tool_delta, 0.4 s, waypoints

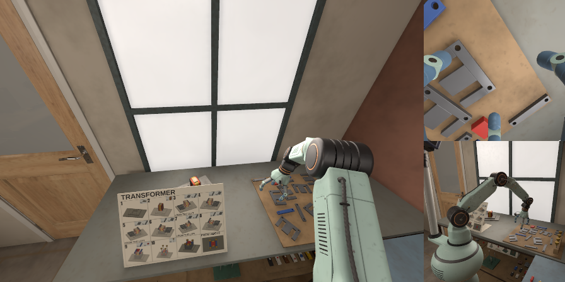R 342 670 533, -21 98 -1, -51 -10 85, 108, tips 0 -62 147, 54 31 147, -54 31 146. Base. Camera 734, 0 53 85, 100 0 0

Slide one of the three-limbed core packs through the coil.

R495482525501500496499t500500500i499500500m501499500 B500500500
